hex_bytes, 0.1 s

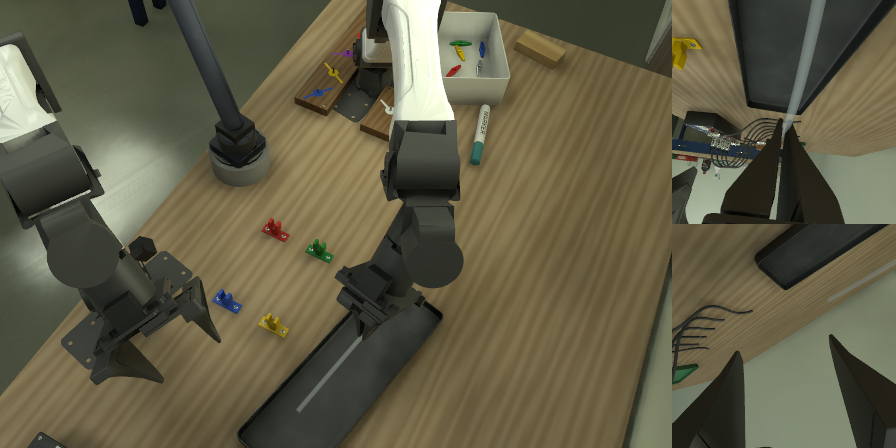R -153 666 248, 54 66 -52, 81 -25 52, 75. L 59 729 304, -43 75 -51, 75 -2 -66, 4. Camera 827, 2 84 54, 100 -3 0

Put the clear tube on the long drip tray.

8008008008008008000008478138B08028077F5FFF
